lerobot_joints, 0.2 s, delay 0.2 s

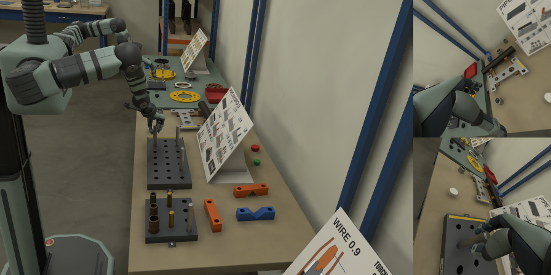R joints 109 -10 46 96 23 18 -30, 450 128 107, -2 2 -100, 72 70 0, 19, tips 13 23 104, 20 54 106, 6 55 105, -8 36 47. L joints 171 89 26 125 84 21 -33, 411 430 252, 0 0 -100, -91 -42 0, 81, tips 13 10 103, 18 -89 104, 3 -89 105, -11 -90 102. Torso joints 817. Base. Camera 400 -1251 808, 18 87 -46, 98 -16 8
{"right_j1.pos": 108.8, "right_j2.pos": -9.9, "right_j3.pos": 46.4, "right_j4.pos": 95.6, "right_j5.pos": 22.6, "right_j6.pos": 17.6, "right_j7.pos": -29.9, "right_grip.pos": 24, "right_thumb_x.pos": 12.8, "right_thumb_y.pos": 22.5, "right_thumb_z.pos": 104.3, "right_index_x.pos": 20.2, "right_index_y.pos": 54.1, "right_index_z.pos": 105.5, "right_middle_x.pos": 5.6, "right_middle_y.pos": 54.5, "right_middle_z.pos": 105.1, "right_ring_x.pos": -8.3, "right_ring_y.pos": 35.5, "right_ring_z.pos": 47.3, "left_j1.pos": 170.9, "left_j2.pos": 89.2, "left_j3.pos": 25.9, "left_j4.pos": 125.3, "left_j5.pos": 83.9, "left_j6.pos": 21.4, "left_j7.pos": -33.0, "left_grip.pos": 100, "left_thumb_x.pos": 12.6, "left_thumb_y.pos": 10.3, "left_thumb_z.pos": 103.3, "left_index_x.pos": 17.7, "left_index_y.pos": -89.0, "left_index_z.pos": 104.3, "left_middle_x.pos": 3.4, "left_middle_y.pos": -89.5, "left_middle_z.pos": 105.3, "left_ring_x.pos": -10.6, "left_ring_y.pos": -90.1, "left_ring_z.pos": 102.1, "t1.pos": 816.7, "forward.pos": 0.0, "left.pos": 0.0, "turn_left.pos": 0.0}

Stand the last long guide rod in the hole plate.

{"right_j1.pos": 110.4, "right_j2.pos": -9.5, "right_j3.pos": 47.3, "right_j4.pos": 96.4, "right_j5.pos": 23.3, "right_j6.pos": 16.8, "right_j7.pos": -29.2, "right_grip.pos": 29, "right_thumb_x.pos": 12.8, "right_thumb_y.pos": 21.5, "right_thumb_z.pos": 104.3, "right_index_x.pos": 20.3, "right_index_y.pos": 57.9, "right_index_z.pos": 104.9, "right_middle_x.pos": 5.6, "right_middle_y.pos": 57.1, "right_middle_z.pos": 105.4, "right_ring_x.pos": -8.2, "right_ring_y.pos": 33.6, "right_ring_z.pos": 54.4, "left_j1.pos": 171.0, "left_j2.pos": 89.3, "left_j3.pos": 26.0, "left_j4.pos": 125.3, "left_j5.pos": 84.0, "left_j6.pos": 21.4, "left_j7.pos": -33.0, "left_grip.pos": 100, "left_thumb_x.pos": 12.6, "left_thumb_y.pos": 10.3, "left_thumb_z.pos": 103.3, "left_index_x.pos": 17.8, "left_index_y.pos": -89.0, "left_index_z.pos": 104.3, "left_middle_x.pos": 3.4, "left_middle_y.pos": -89.5, "left_middle_z.pos": 105.3, "left_ring_x.pos": -10.6, "left_ring_y.pos": -90.1, "left_ring_z.pos": 102.1, "t1.pos": 816.7, "forward.pos": 0.1, "left.pos": 0.0, "turn_left.pos": 0.0}
